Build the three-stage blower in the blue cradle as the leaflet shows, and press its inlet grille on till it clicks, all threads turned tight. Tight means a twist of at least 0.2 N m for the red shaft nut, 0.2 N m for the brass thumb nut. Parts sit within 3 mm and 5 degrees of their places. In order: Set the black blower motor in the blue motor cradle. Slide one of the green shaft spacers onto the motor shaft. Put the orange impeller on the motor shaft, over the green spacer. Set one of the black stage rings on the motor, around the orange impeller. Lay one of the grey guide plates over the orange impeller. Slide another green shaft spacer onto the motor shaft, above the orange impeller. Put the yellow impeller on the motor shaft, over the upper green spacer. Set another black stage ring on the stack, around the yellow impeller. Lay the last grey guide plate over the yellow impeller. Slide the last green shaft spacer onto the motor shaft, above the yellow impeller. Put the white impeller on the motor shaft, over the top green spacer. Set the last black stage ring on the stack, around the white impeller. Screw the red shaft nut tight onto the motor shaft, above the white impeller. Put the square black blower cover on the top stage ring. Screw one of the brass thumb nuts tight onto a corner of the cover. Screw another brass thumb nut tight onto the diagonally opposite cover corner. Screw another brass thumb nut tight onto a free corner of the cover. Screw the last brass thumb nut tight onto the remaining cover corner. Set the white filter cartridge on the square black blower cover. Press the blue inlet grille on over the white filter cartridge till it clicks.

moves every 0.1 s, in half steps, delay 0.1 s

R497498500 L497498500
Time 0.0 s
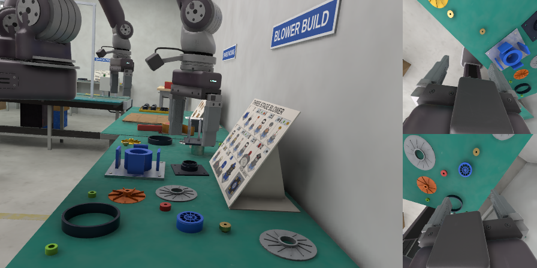C511 R499533397500600500565500424094e460419411 L425526542500600500565500424094e389413520

B500501497
B501503490
B502507480
B503511469
B504514459
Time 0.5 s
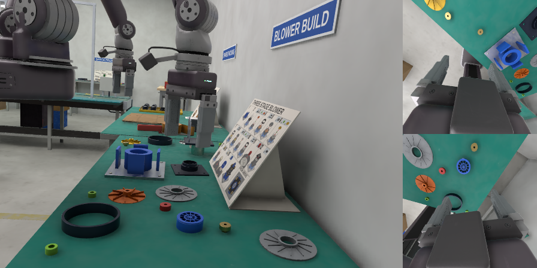C511 R496533393500600500562500421094e459419410 L428526541499600500562501422094e391413521

B505517451
B505519443
B506522436
B507524430
B508525425
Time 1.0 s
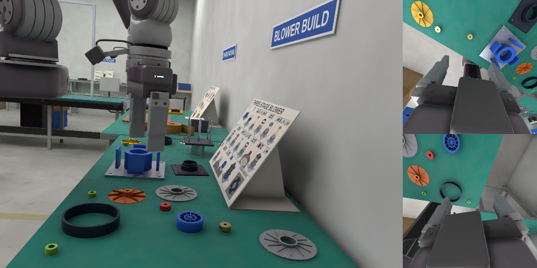C511 R477533379500600500544500410094e445419403 L441526538499600500545501410094e400413525

B508526423
L498500501 B508527420
B509527419
B509527420
B508526422
